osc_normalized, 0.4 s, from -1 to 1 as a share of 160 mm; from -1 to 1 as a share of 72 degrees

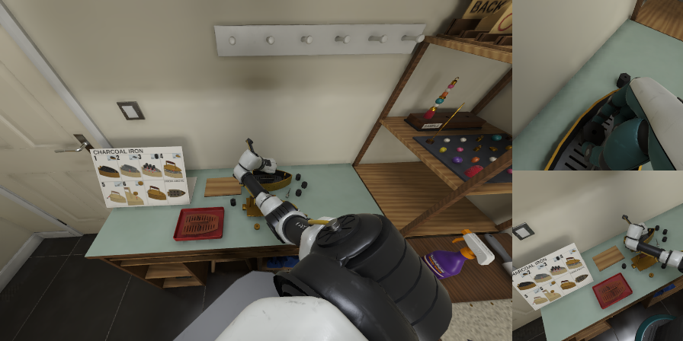R 510 -526 104, 37 -19 -91, -47 -88 -1, 11, tips 15 28 124, 15 64 125, 6 45 63, -10 42 56, -22 42 51. Base. Camera 53 -58 761, 53 -46 -72, -66 -75 0

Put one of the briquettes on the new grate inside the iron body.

[-0.008, -0.001, -0.119, 0.011, 0.001, 0.000, 1.00, 0.000, 0.000, 0.000, 0.000, 0.000, 0.000, 0.000, 0.000, 0.000, 0.000, 0.000, 0.000, 0.000, 0.000, 0.000, 0.000, 0.000, 0.000]
